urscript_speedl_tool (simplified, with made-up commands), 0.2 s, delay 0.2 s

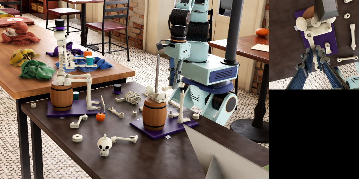R 189 536 1493, -1 100 0, -58 -1 81, 12. Base. Camera 741, 2 36 93, 100 -4 0

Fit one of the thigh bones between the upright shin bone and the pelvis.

speedl(in_tool([-0.005, -0.012, 0.019, 0.00, 0.00, 0.00]), a=5)
rq_move(236)
set_base([0.000, 0.000, 0.00])
